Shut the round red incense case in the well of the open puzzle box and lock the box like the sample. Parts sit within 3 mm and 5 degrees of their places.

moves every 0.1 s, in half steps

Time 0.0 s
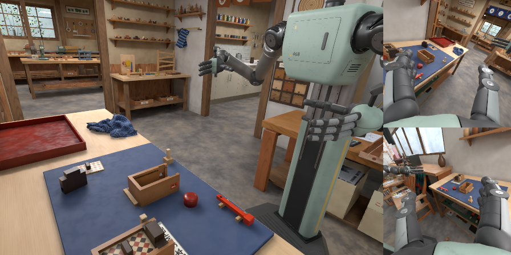C521 R530528506490507401401506511126t500425645i523574647m500574647r477574647e607547593 L583543382406508533530476592126t500576645i523426647m500426647r477426647e702558409

R502498500 L502500500
B501498502
B505492507
B511485514
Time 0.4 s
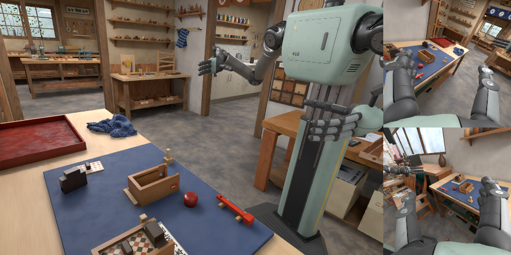C521 R528527505491507401401506509126t500425645i523574647m500574647r477574647e605547594 L583543382405507532529475593126t500576645i523426647m500426647r477426647e701558411

B517477520
B522471526
B527464533
B531460537
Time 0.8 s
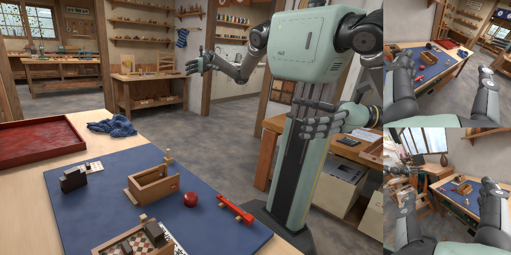C521 R511528504500507400400506501126t500425645i523574647m500574647r477574647e582547598 L576543386403508523521476595126t500576645i523426647m500426647r477426647e693558423

B534455541
B537451546
B540449548
B542447550
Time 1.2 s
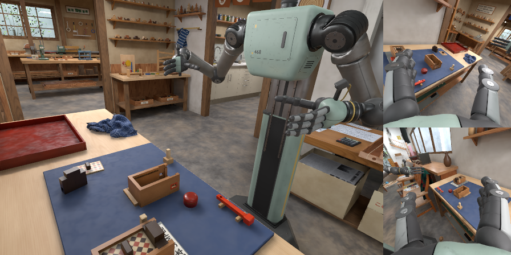C521 R485528497514507401401506487126t500425645i523574647m500574647r477574647e544547600 L566543390401508509507476597126t500576645i523426647m500426647r477426647e678558442

L498500499 B542446551
B541446550
B541447549
B538450547
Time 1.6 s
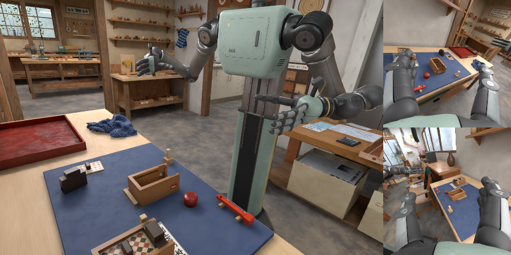C521 R458528486529507405404507472126t500425645i523574647m500574647r477574647e500547597 L554543393400508494492476597126t500576645i523426647m500426647r477426647e657558461

B536453545
B533457541
B529462535
B524468529
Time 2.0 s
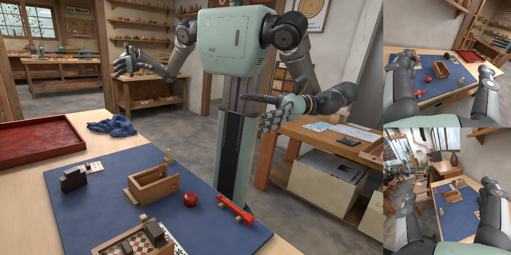C521 R438528474540507409408507460126t500425645i523574647m500574647r477574647e466547589 L545543393402508482481476595126t500576645i523426647m500426647r477426647e638558474

B519474524
B514481518
B509488511
hold
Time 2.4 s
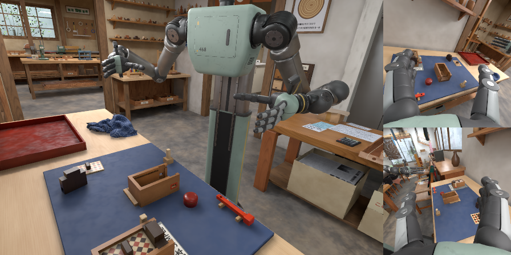C521 R431528469544507411410507456126t500425645i523574647m500574647r477574647e450547584 L542543393403508477476476594126t500576645i523426647m500426647r477426647e629558479

hold
hold
hold
hold
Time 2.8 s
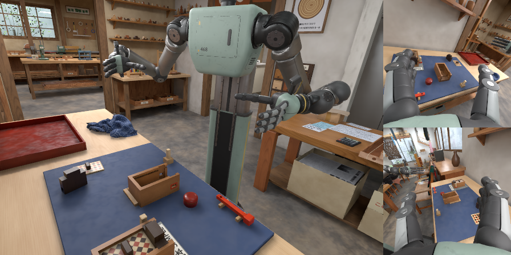C521 R432528469544507411410506456126t500425645i523574647m500574647r477574647e450547584 L543543393403508478476476594126t500576645i523426647m500426647r477426647e629558479

hold
Li500498499r500498499
Li500491496r500491496
Li500483491r500483491
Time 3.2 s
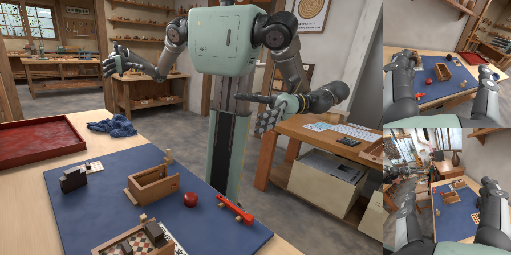C521 R432528469544507411410507456126t500425645i523574647m500574647r477574647e450547584 L543543393403508478476476594126t500576645i523421645m500426647r477421645e629558479

Li500481489r500481489
Li500480487r500480487
Li500485490r500485490
hold
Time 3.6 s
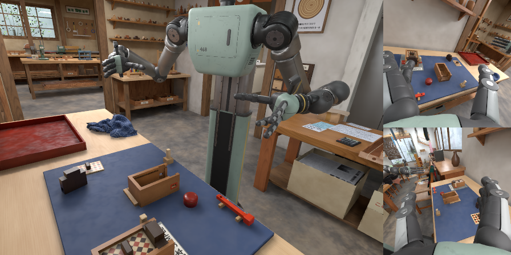C521 R432528469544507411410507456126t500425645i523574647m500574647r477574647e450547584 L543543393403508478476476594126t500576645i523399631m500426647r477399631e629558479

hold
Li500499499r500499499
Ri500502499r500502499
Ri500510496r500510496
Ri500517491r500517491 Li500498498r500498498
Ri500516491r500516491
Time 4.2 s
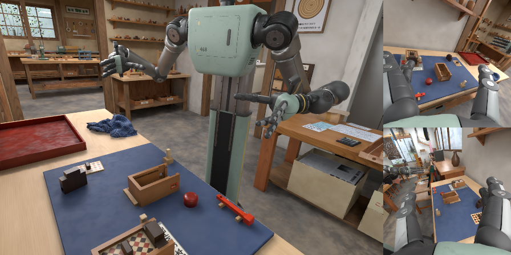C521 R432528469544507411410507456126t500425645i523585642m500574647r477585642e450547584 L543543393403508478476476594126t500576645i523399631m500426647r477399631e629558479

Ri500516490r500516490
Ri500515489r500515489
hold
hold
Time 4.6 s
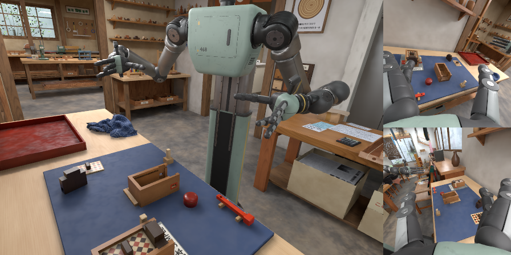C521 R432528469544507411410507456126t500424645i523601631m500574647r477601631e450547584 L543543393403508478476476594126t500576645i523399631m500426647r477399631e629558479

hold
R478508493488498509500t500504500m500497500 L486494485485508506500t500497500i500498498m500504500r500498498
R455518482472496521500t500507500m500493500 L468488470468516512500t500493500m500507500
R438528461460492532500t500510500m500490500 L450484462452524515500t500490500m500510500
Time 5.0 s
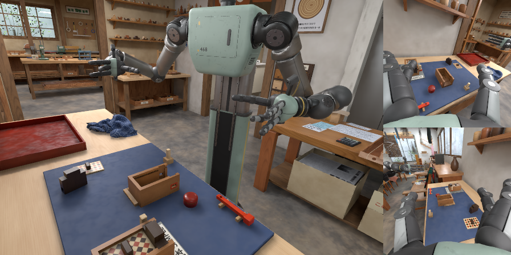C521 R425530466546499411412490454122t500429645i523602629m500569647r477602629e447547582 L538541389401499486486491599122t500571645i523399631m500431647r477399631e628559472

R436536445450488542500t500511500m500490500 L436478463440528516500t500489500i500498498m500510500r500498498
R459540431450486551500t500510500m500490500 L430476479435530513500t500490500m500511500
R490542422454484560500t500508500m500489500 L425476503433532511500t500492500m500511500
R523540421460484565500t500506499m500489499 L428480527432530508500t500494500m500511500
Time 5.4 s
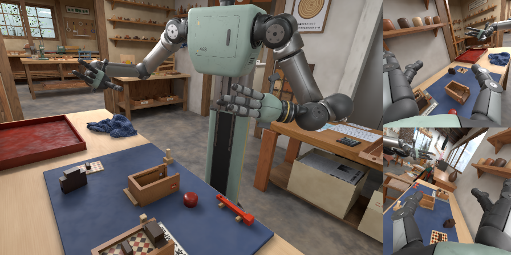C521 R419539450560489421432441457098t500440646i523602629m500556647r477602629e428542570 L521536386401489513508539592098t500560646i523400631m500444647r477400631e625559447

R546542426464482566500t500506499m500489499 L434488542431528506500t500494499m500511500
R561546435468480567500t500506500m500490500 L438498553431528504500t500494499m500511500
R566550440471478568500t500507500m500489500 L441508557431528502500t500493499m500511500
R563556444473476568500t500508500m500489500 L448522557430526500500t500492500m500511500
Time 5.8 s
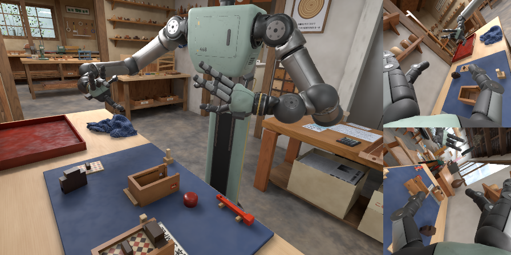C521 R431551436574504433477408469080t500446645i523602629m500543647r477602629e415534555 L507537398407502537524580555079t500553645i523400632m500457647r477400632e623554429

R556560450473476568500t500509500m500488500 L453532554430526500500t500491500m500505500
R547562456475474567500t500509499m500488500 L460542548432528499500t500491500m500504500
R536564461477474569500t500509499m500488500 L465552543432528497500t500491500m500502500
R524568462477470571500t500509500m500488500 L469562534429528496500t500491500
